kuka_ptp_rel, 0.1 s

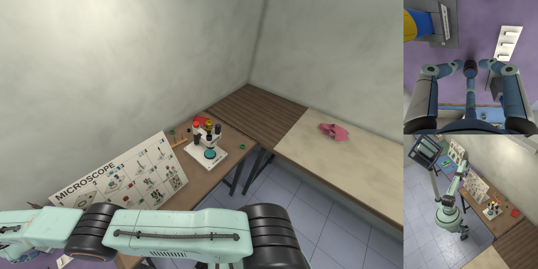R joints -43 80 17 -5 78 -110, 508 494 846, 0 1 -100, -89 45 0, 35, tips 0 -26 146, 23 13 146, -22 13 146. Torso joints 290. Base. Camera 29 153 1543, 50 -49 -72, -70 -71 0

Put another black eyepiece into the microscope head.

PTP_REL {A1 -0.01, A2 0.98, A3 -1.93, A4 0.01, A5 0.93, A6 -0.07}
GRIP(29.0)
SET_thumb({thumb_x 0.0, thumb_y 1.3, thumb_z 0.4})
SET_index({index_x -1.1, index_y -1.0, index_z 0.8})
SET_middle({middle_x 0.8, middle_y -0.1, middle_z 1.0})
